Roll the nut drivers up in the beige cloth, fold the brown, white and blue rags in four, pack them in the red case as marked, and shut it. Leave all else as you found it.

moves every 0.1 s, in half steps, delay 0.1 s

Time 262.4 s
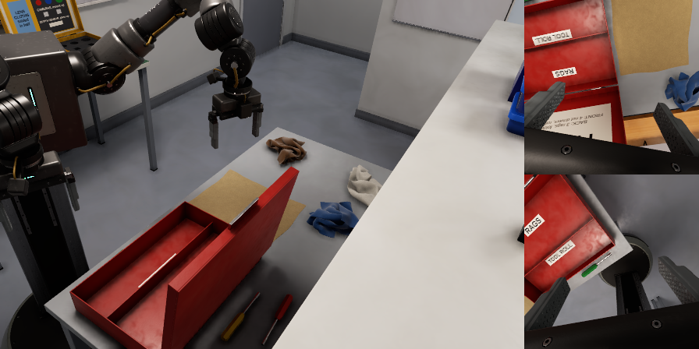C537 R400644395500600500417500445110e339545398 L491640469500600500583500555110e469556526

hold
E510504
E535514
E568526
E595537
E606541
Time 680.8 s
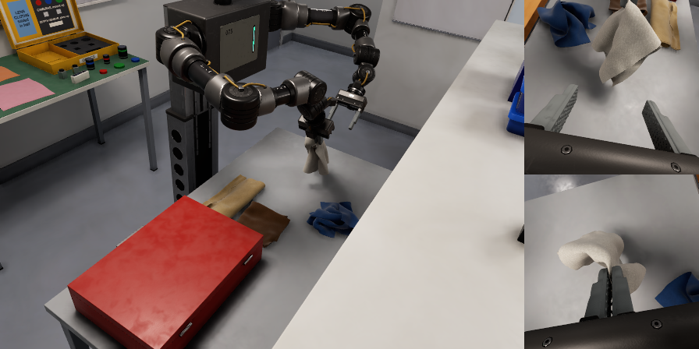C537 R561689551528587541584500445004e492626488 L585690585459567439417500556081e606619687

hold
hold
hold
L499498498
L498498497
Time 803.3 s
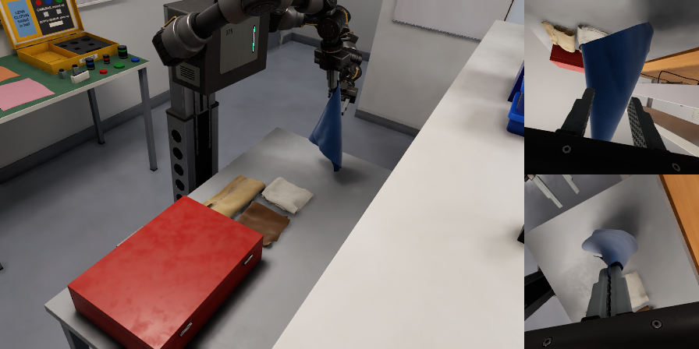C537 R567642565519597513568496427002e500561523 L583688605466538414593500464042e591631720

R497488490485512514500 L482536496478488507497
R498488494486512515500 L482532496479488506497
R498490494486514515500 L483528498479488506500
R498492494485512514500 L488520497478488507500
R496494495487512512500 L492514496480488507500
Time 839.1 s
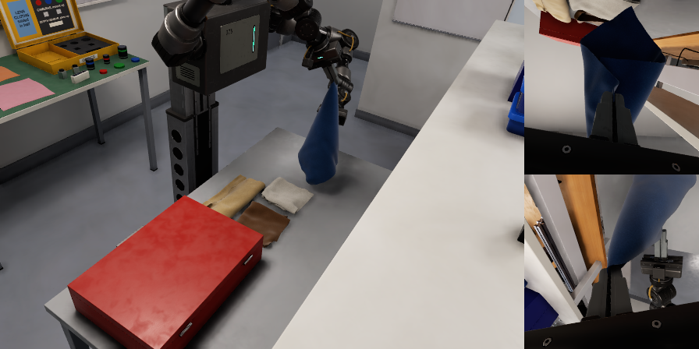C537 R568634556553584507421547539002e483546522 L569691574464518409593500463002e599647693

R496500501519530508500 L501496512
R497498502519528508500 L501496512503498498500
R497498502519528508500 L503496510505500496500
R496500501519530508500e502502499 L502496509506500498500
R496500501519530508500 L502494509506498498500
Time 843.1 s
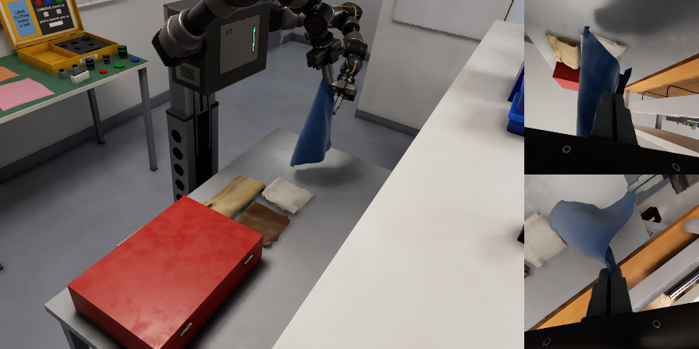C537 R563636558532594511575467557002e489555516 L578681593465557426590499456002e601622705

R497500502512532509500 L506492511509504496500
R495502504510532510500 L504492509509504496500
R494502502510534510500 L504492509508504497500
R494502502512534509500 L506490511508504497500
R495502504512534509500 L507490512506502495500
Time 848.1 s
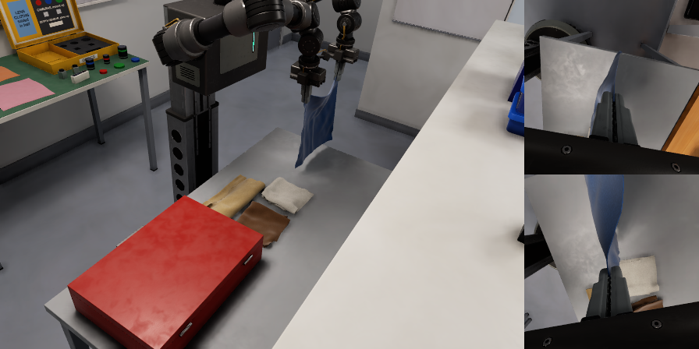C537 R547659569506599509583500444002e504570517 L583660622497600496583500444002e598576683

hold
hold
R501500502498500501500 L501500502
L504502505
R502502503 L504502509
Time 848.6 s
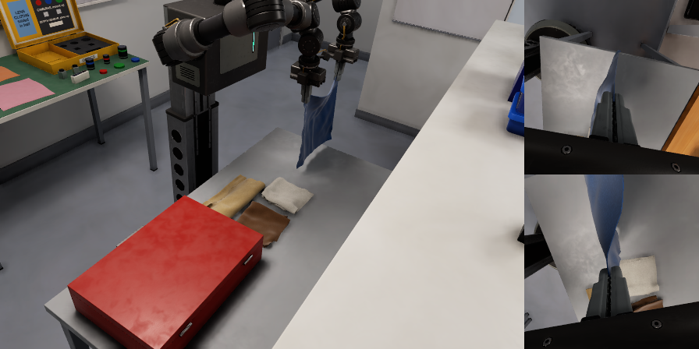C537 R547659569506599509583500444002e504570518 L583660622497600496583500444002e598576683

R502504503 L506504511
R504506502 L507504510
R504506502 L509506508
R503508500 L508506507
R503508500 L506506505
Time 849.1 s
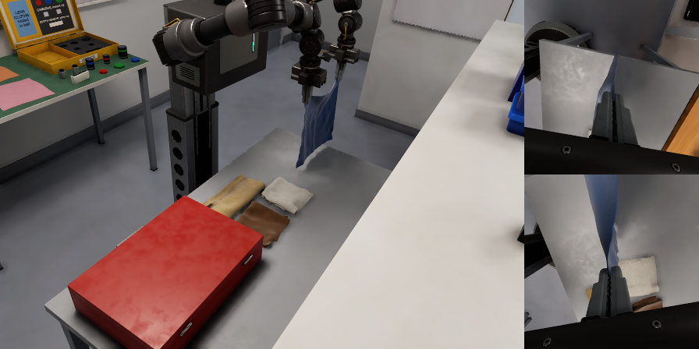C537 R548660570506599508583500444002e506571519 L585661624497600496583500444002e598578685

R503510500 L504508505
R503510500 L502508503499500498500
R503512500 L503512500
R503514498 L503514498
R505518496e505504504 L505518496
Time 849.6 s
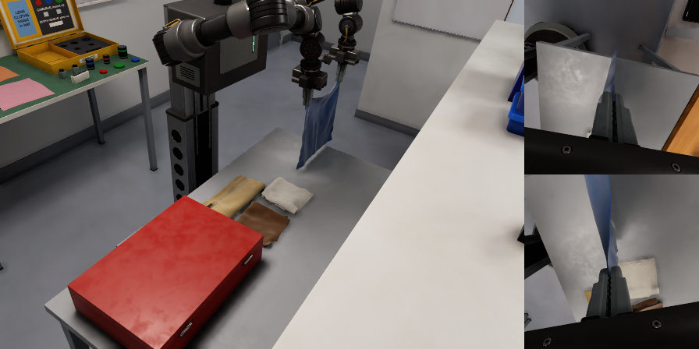C537 R549663570506599508583500444002e507573519 L586663625498600496583500444002e599579686

R506520495e505506504 L506518495
R511518492e508510504 L511520492
R516518488e509516498 L517518490
R522518483 L524518485
R526518481 L528518481
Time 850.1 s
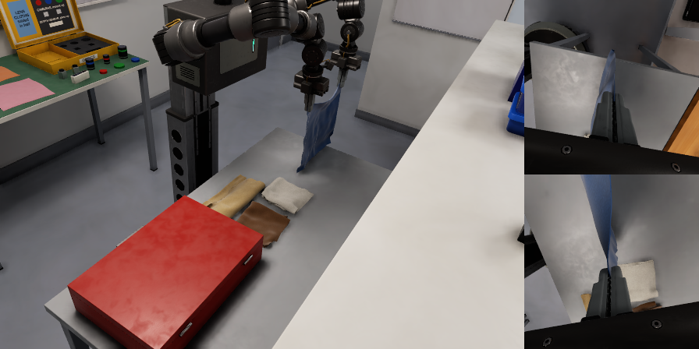C537 R551667569506600508583500444002e508575519 L588668624498600496583500444002e600582684

R528516481499500498500 L527516480
R528514481 L526512481
R528512481 L527510482
R528510481 L528510481
R528510481 L530510480
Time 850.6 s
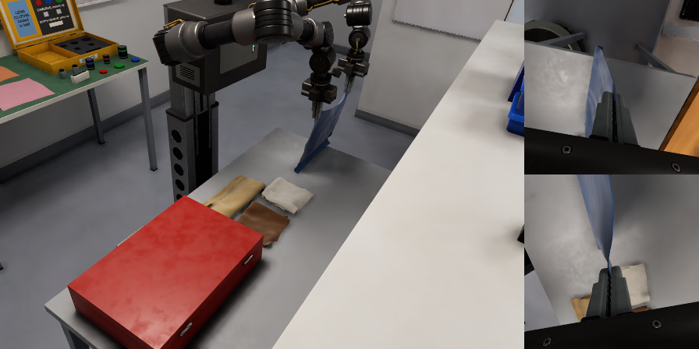C537 R558672563506600508583500444002e511579520 L595672619497600496583500444002e602585680

R530510480 L529510478e503502480
R530512480 L530512480e502500479
R529514478 L530514480
R530520477 L532520479
R535526476 L533528478
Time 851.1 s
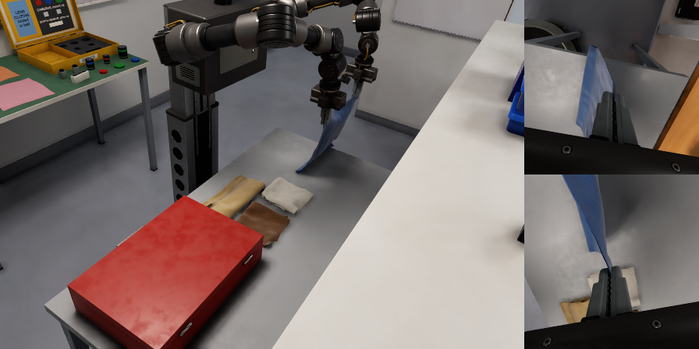C537 R565675559506600508583500444002e513583521 L602674614497600496583500444002e603586674

R536536475 L536536475
R539544476 L540544473
R540550473 L540548473
R540552473 L540552473
R538552474 L538554474
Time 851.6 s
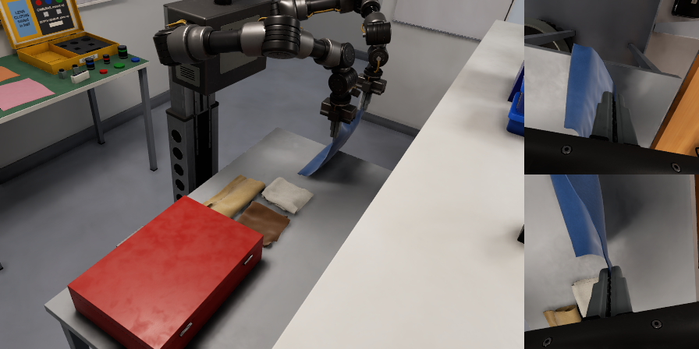C537 R575684552506600508583500444002e517591524 L612684607497600496583500444002e605593666

R536552475e521542524 L536552475
R533548478 L532548479
R528542481 L528542481
R522534486 L522534486
R516526488e509538508 L516526488
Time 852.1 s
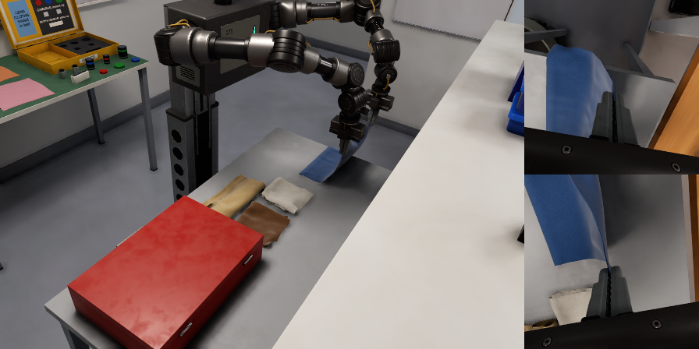C537 R584697546506600508583500444002e522603529 L621697601497600496583500444002e606602657

R508514494 L508514494
hold
hold
hold
R500500500
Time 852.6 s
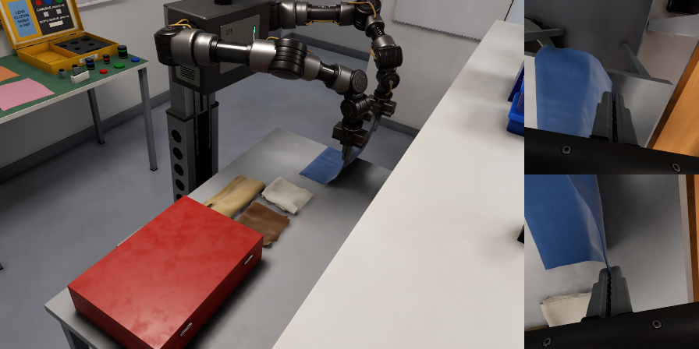C537 R586701544506600508583499444002e524608531 L624701600498600496583499444002e607604655

hold
hold
hold
hold
R488488507 L490488507
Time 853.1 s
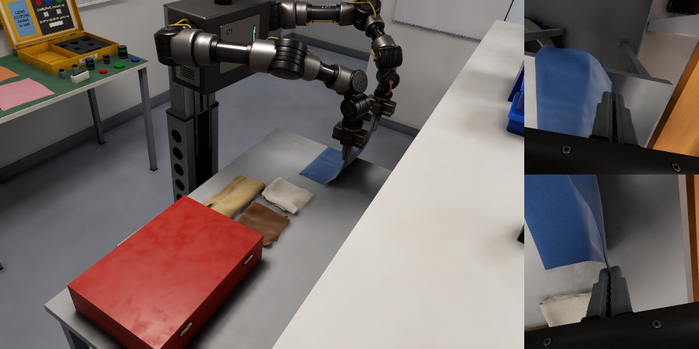C537 R586701544506600508583499444002e524608531 L624701600498600496583499444002e607604655

R478474514503500500500 L480476513
R469462518 L468462521e498468531
R462458523503500500500 L462456523
R458452527502500499500 L458452527500500503500
R456450528 L457450530
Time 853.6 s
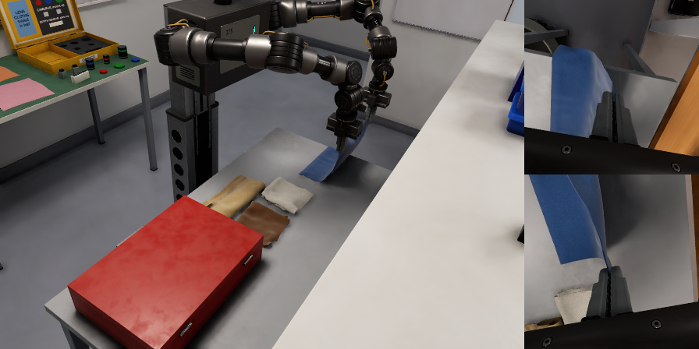C537 R580693549507599509583500444002e521601525 L617693604498600495583499444002e606599661

R456450528503500500500 L456448531
R454450529503500500500 L454450529
R454452529504500499500e477460480 L456452528
R458456527 L459456528
R460460527 L460458527
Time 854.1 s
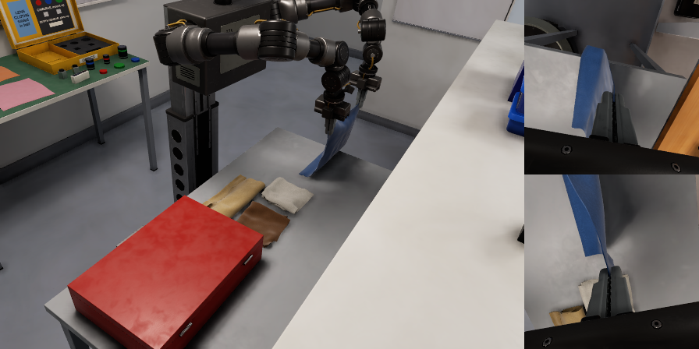C537 R569681556508599511583500444002e514591518 L606681611497600495583499444002e605591671

R462462526 L460462527e488470527
R462460526 L461462524501500502500
R460460527 L459462526
R459462526 L459462526
R459464526 L462464526
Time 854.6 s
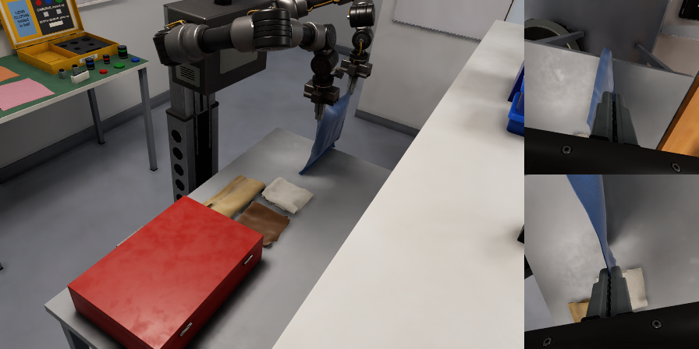C537 R559671563508599511583500444002e510583515 L596671618497600495583500444002e602585679

R464468525 L465468524
R467472522 L467470522
R472476519 L470474520e485472516
R475480516 L473480518e481464512
R476484515 L476484515
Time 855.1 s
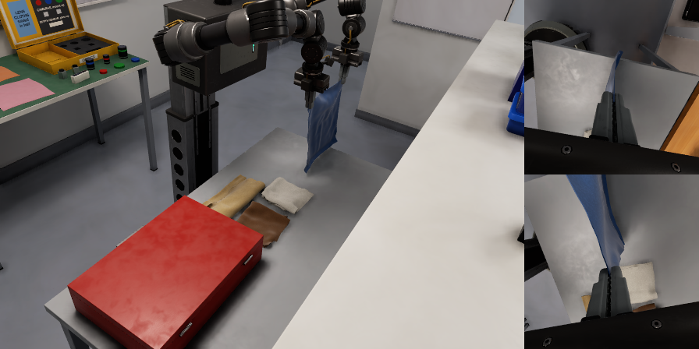C537 R550663569508599511583500444002e507578515 L588663624497600495583500444002e599579686

R480488513 L480486513
R484488512 L484490512
R486490511 L486490511
R489492508 L489492508
R491496504e495490504 L491496504
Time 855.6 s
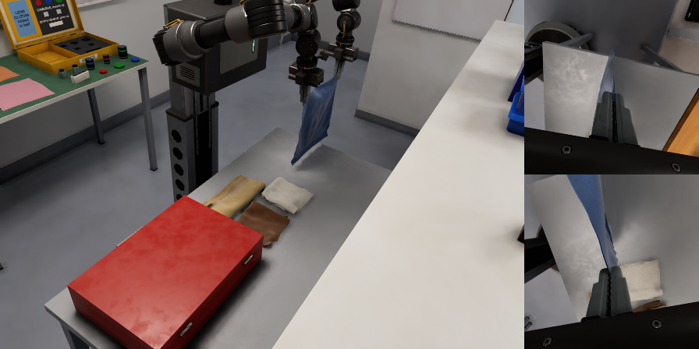C537 R546660572508599511583500444002e506575515 L583660627497600495583500444002e596575689

R494498502
R498502501
R500504500 L500502500
R502506499 L502506499
R502508499 L502508499
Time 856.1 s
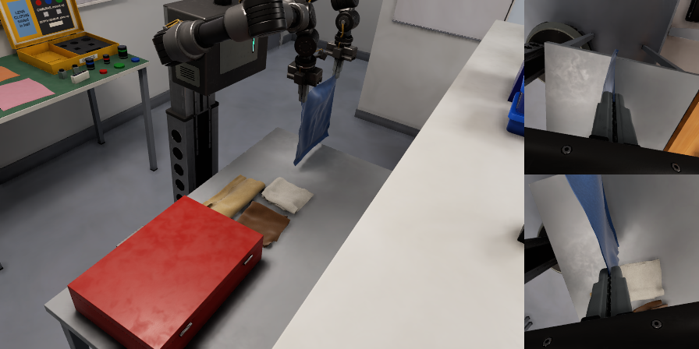C537 R545660572508599512583500444002e505574516 L582660628497600496583500444002e596575689

R502510499 L502510499
R500510500 L500510500
R502508499 L500510500
hold
R500502500
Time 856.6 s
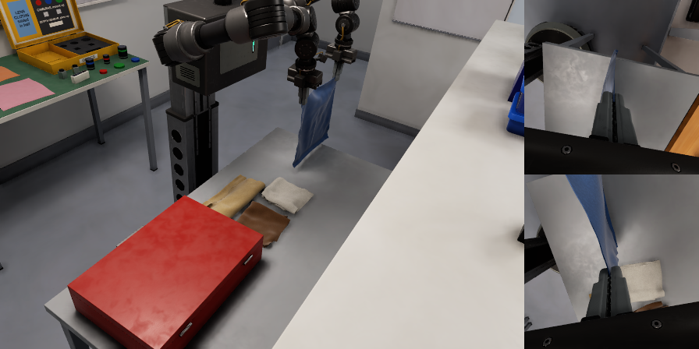C537 R545663572508599512583500444002e506576515 L583663628496600496583500444002e597577689

hold
hold
hold
R503504498 L505506496
R508512494 L508512494
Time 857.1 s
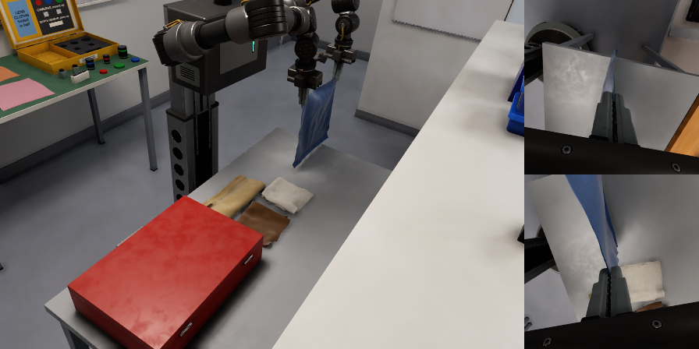C537 R545663572508599512583500444002e506576515 L583663627497600495583500444002e597577689

R513516490 L513516490
R516518488 L516518488
R518516487 L518516487
R518514487 L519514488
R519510488 L520510487
